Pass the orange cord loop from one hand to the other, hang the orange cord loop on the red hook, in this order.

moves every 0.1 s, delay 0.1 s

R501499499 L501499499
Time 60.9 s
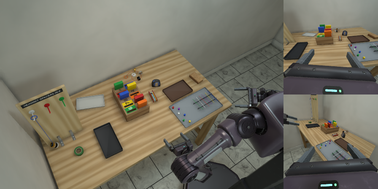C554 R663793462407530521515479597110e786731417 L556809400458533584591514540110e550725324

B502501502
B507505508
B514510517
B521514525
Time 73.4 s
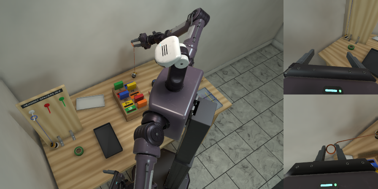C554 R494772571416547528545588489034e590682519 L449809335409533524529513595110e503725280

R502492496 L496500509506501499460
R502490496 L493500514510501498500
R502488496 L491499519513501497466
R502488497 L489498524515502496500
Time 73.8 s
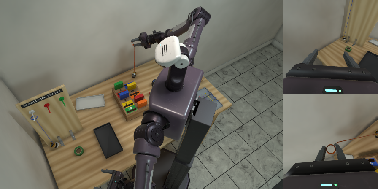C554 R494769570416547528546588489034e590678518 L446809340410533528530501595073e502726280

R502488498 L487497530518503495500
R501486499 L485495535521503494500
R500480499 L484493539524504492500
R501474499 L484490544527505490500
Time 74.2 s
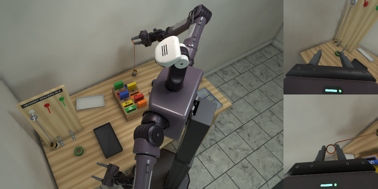C554 R495763570416547528546588489034e590673515 L440807355414530541533471590061e500728282

R501468498e499478488 L484486548529506488500
R501463497500498501500e499475485 L484482551530507486500
R499457495500497501500 L486477554530509483500
R498453491500496500500 L489472557531511480500
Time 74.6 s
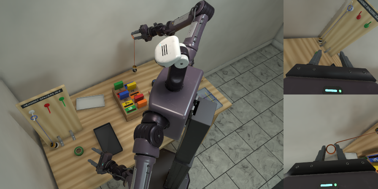C554 R495748569415546527545589490034e590662508 L433800377424524561530430565061e496732284

R497452485500494500500 L492467558530513477500
R496452480500492500500 L496464557529514474500
R494456474500491500500e515489479 L501461553525515471500
R493463469500489500500e524502485 L505460549521516470500
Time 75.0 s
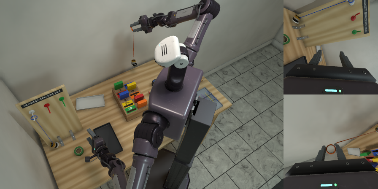C554 R492727563413546519546588495034e595653498 L430786403445516582505403522061e491734287

R492471464499487501500e526511491 L510460544517516469500
R490479459499486501500e521513496 L514461538513516469500
R488487453500485500500e514511499 L517462531509515468500
R486494447500483500500 L518464525505514467500
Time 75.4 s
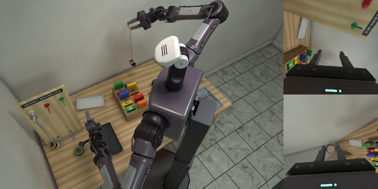C554 R488716546411546501546589503034e604658494 L434769422473514595462408503061e484736290

R484498441499482500500 L519467519500512468500
R483499437499482500500 L520470513496511469500
R483499435499482501500e493500507 L520474507493508469500
R484499435500481501500 L519476502490506471500
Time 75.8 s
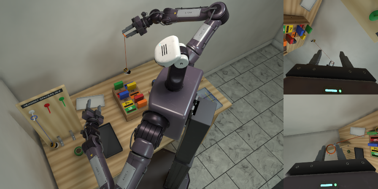C554 R480716520414546477544589514034e603659496 L443755430499523597424436514061e476736294

R484499435500481500500 L517480497488503473500
R484499435499482500500 L514484494487500476500
R484499436499482501500e477504521 L512487492487498479500
R483499436499482501500e470503522 L510488491487497481500
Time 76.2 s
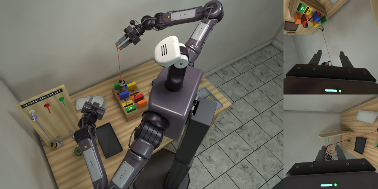C554 R472716492424545454538589525034e596660503 L449747429513538591407474525061e470733297

R483502437499483500500e465503522 L508490490487496484500
R484506440500485500500e459501519 L506492489488495486500
R485513445500486501500e453497516 L505493489489495488500
R487522450499487501500e446496512 L505494489491495490500
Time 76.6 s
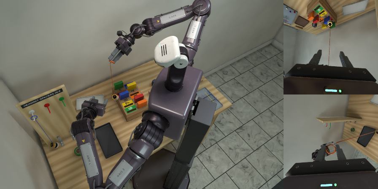C554 R463718465438545436530589534034e579660512 L452743424518552584402501520061e465730300

R489532456499489501500e442498508 L504496492492495492500
R490540461499491501500e440504506 L503499495493495494500
R492544467499493500500e445518510 L503502501495496496500
R493544473500494500500e454529513 L504504505497498497500
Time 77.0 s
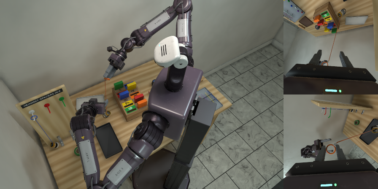C554 R458733446449544426524590537034e554662516 L453742422518559579402514511061e462729302

R495540480500495501500e460526508 L505505508498499498500
R497533485500497501500e465518501 L505506508
R498523489e476513500 L504504506
R500513492e486511501 L502503503
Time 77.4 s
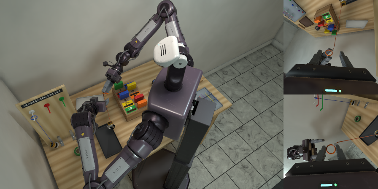C554 R455749437454543423521590538034e540671518 L454745425518561577402517509061e460732306

R501506496e494507501
L502499500
hold
hold
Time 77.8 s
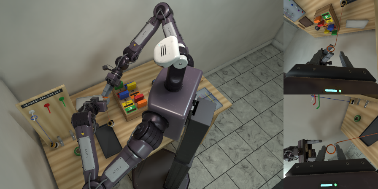C554 R454752435454544423521590538034e539673518 L454745425518561577402517509061e460732306

hold
hold
R502500500 L502499499
R502500501 L503499499
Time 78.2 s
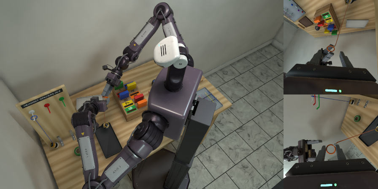C554 R454752436454544423521590538034e539673518 L454745426518561577402517509061e460732306

hold
hold
hold
hold
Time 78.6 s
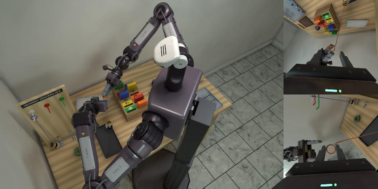C554 R455752436454544423521590538034e539673518 L454745425518561577402517509061e460732306

hold
hold
hold
hold
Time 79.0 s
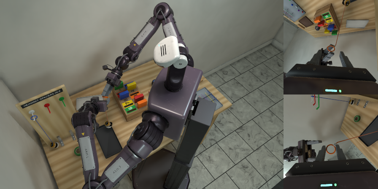C554 R454752436454544423521590538034e539673518 L454745425518561577402517509061e460732306

hold
hold
hold
hold
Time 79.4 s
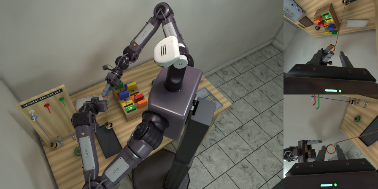C554 R454752436454544423521590538034e539673518 L454745425518561577402517509061e460732306

hold
L501502502501502501500
L500506506503505502500
L502510511503506501500
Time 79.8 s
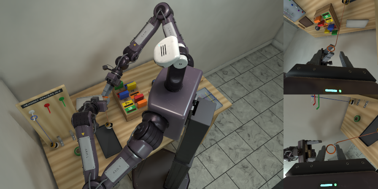C554 R455752436454544423521590539034e539673518 L454746426519560578402516512061e460733307

L504512515502505501500
L505512517
R502499500 L506512517501501501500
L506509513
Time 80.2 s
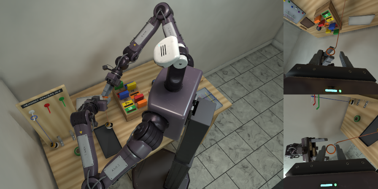C554 R454752436454544423521590538034e539673518 L455751433523558578403514518061e458738313

L504505507
L503502502
hold
hold
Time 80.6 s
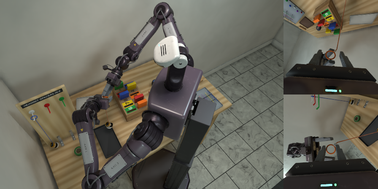C554 R455752436454544423521590538034e540673518 L457754436523558578403514519061e458739315

L501499499500500500470
L501499500
hold
hold
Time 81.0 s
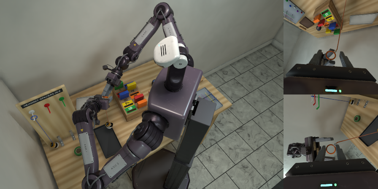C554 R455752436454544423521590538034e540673518 L457754436523558578403514519054e458739315

hold
hold
hold
L501499499500500500496
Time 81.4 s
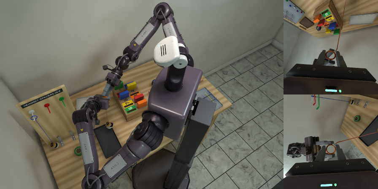C554 R455752436454544423521590538034e540673518 L457754436523558578403514519034e458739315

hold
hold
hold
R502500500500500500532
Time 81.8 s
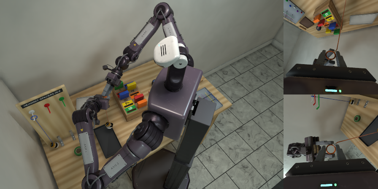C554 R455752436454544423521590538034e540673518 L456753436523558578403514519034e458739315

hold
hold
hold
hold
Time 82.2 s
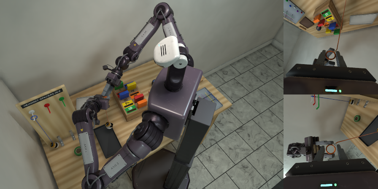C554 R455752436454544423521590538055e540673518 L456753436523558578403514519034e458739315

hold
R501498500
R503497503
R506494508
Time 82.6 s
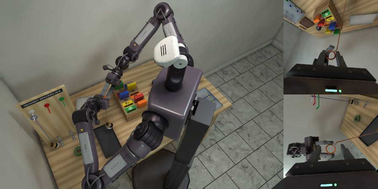C554 R455752436454544423521590538066e540673518 L456753436523558578403514519034e458739315

R511490516 L501500499
R515487523 L499499498
R517485526 L496499497499499500500
R516485524 L492499495499498500500
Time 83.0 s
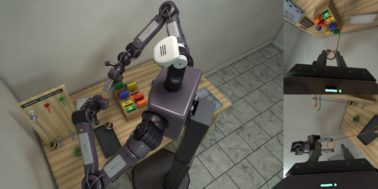C554 R459747444453543423521590538066e554672521 L455754435523558578403514518034e458739314

R512489518 L486499492498497501500
R507494511 L481500489497495501500
R503497504 L476500486496493501500
L472500484496492501500
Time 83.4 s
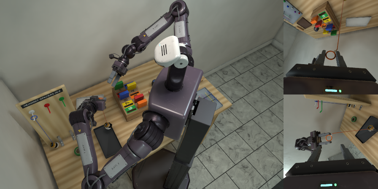C554 R464743451454543423521590538066e562672521 L449754432518561577402514512034e458736312

L469500482495490501500
L465500480493488501500
L461500478492487501500e495482495
R502499500 L457499476492487502500e494478495
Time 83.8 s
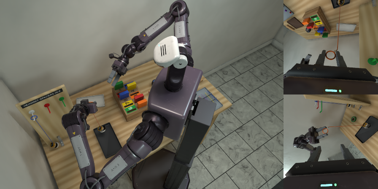C554 R464743451454544423521590538066e562672521 L433754424505568573401513495034e457730309

L453500475492487502500e494479496
L452500474492486502500e493482500
L455500476492486502500e492487505
L460500478492487502500e491487507
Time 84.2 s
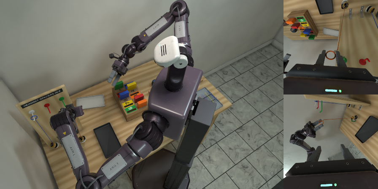C554 R464743451454544423521590538066e562671521 L412754413489576564404508473034e454722309

L465500481493488501500e491488508
L469500483494489501500e492488507
L475500486494491502500e492489508
L478499487495492502500e493493508
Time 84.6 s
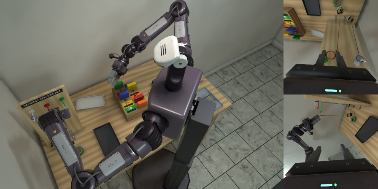C554 R464743451454544423521590538066e562672521 L396755406477582553410503456034e451717311

L482500490497494501500e494496508
L487500493498496500500e496495505
L492499495e497494503
L496499496e498496502
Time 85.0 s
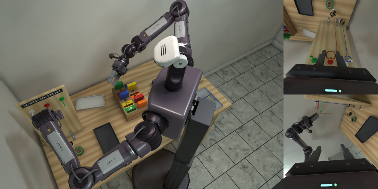C554 R464743451454544423521590538066e562672521 L388755402473584547414501449034e450714312

L499499498500500501500e499497501
Le498500503
hold
hold
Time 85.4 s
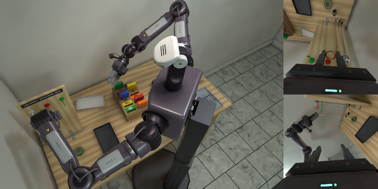C554 R464743451454544423521590538066e562672521 L387755401472584547414500449034e450714312

hold
hold
hold
hold
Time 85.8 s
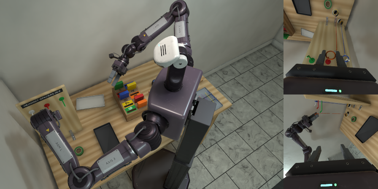C554 R464743451454544423521590538066e562672521 L387755401472584547414500449034e450714312

hold
hold
hold
hold
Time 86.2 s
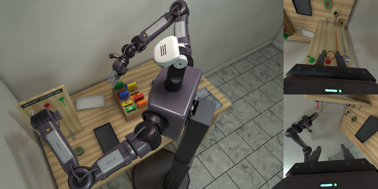C554 R464743451454544423521590538066e562672521 L387755401472584547414500449034e450714312

hold
hold
hold
hold
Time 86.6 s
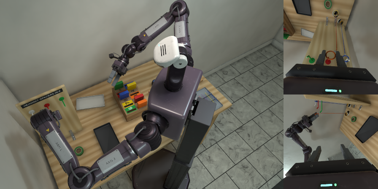C554 R464743451454544423521590538066e562672521 L387755401472584547414500449034e450714312

L501499501
L500499503
L499499505
L498499508
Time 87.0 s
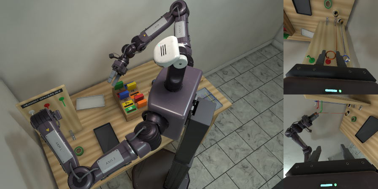C554 R464743451454544423521590538066e562672521 L387755402472584547414500449034e449714313

L498500511
L498501513
L497500513
L497500513
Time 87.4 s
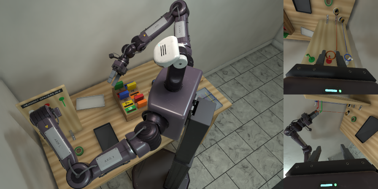C554 R464743451454544423521590538066e562672521 L385756407472584547414500449034e447714318

L496503511
L495504511
L494504511
L494503510
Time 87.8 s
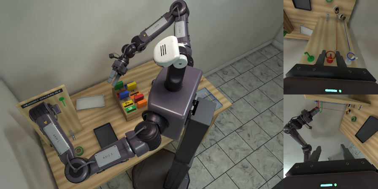C554 R464743451454544423521590538066e562672521 L382757413472584547414500449034e445715323

L495502510
L496502508
L498503505
L500504503
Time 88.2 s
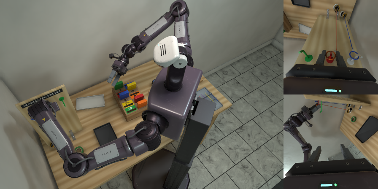C554 R464743451454544423521590538066e562672521 L380759417472584547414500449034e443715327

L501504501
hold
L501500499
hold
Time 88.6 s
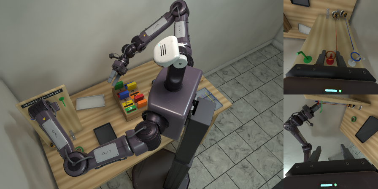C554 R464743451454544423521590538066e562672521 L379760417472584547414500449034e443716327

hold
hold
hold
L502499500500500500526
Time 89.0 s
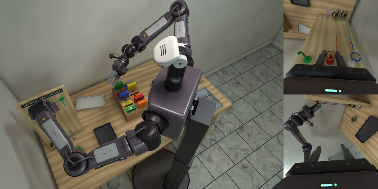C554 R464743451454544423521590538066e562672521 L379761417472584547414500449034e443716327

hold
hold
hold
hold
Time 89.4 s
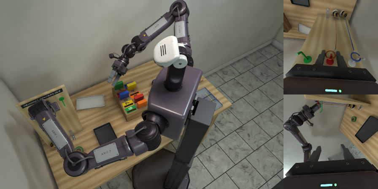C554 R464743451454544423521590538066e562672521 L379761417472584547414500449051e443716327

hold
L502498498
L503495497
L505491494
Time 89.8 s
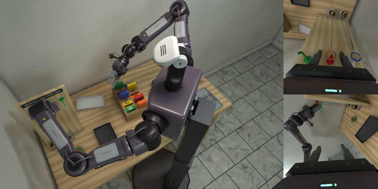C554 R464743451454544423521590538066e562672521 L380760417472584547414500449060e443716327

L509485486
L515480477
L520478468e511485472
L524480462e516483466
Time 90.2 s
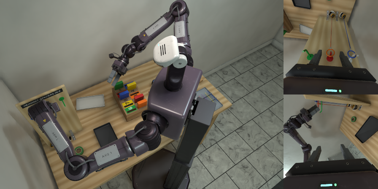C554 R464743451454544423521590538066e562672521 L384753410472584547414500449060e447712317

L524485463e518489468
L520492469
L513497479
L508499489
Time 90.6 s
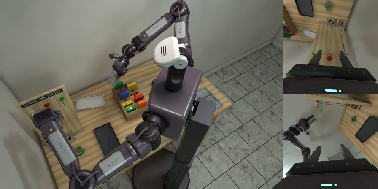C554 R464743451454544423521590538066e562672521 L393748395472584547414500449060e455709305

hold
L502499500
L502499500
hold
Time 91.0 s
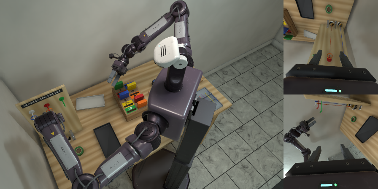C554 R464743451454544423521590538066e562672521 L394748393472584547414500449060e456709304

hold
hold
hold
hold
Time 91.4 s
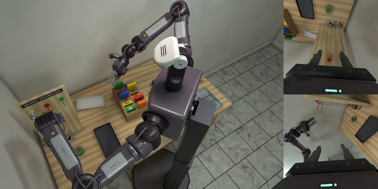C554 R464743451454544423521590538066e562672521 L394748393472584547414500449060e456709304

hold
hold
hold
hold
